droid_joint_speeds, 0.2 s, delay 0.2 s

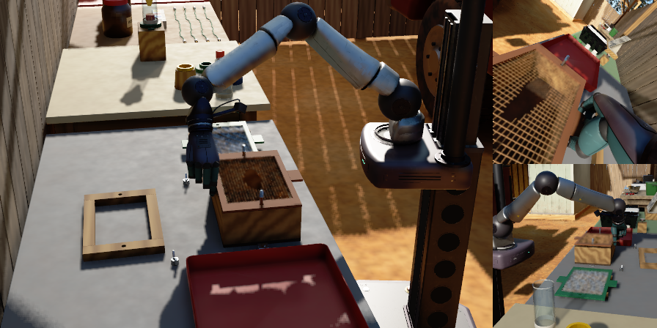R joints 4 53 47 71 0 56 -76, 550 315 81, 0 0 -100, -19 98 0, 13, tips 16 27 122, 16 64 124, 7 45 78, -10 40 59, -21 39 53. Torso joints 600. Base. Camera 399 1802 870, 4 -90 -44, -100 -4 0

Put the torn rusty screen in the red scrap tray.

[0.04, -0.06, 0.05, -0.04, 0.06, 0.08, 0.02, 1.00, 0.000, 0.000, 0.000, 0.000, 0.000, 0.000, 0.000, 0.000, 0.000, 0.000, 0.000, 0.000, 0.000, 0.000, 0.000, 0.000, 0.000, 0.000, 0.00]
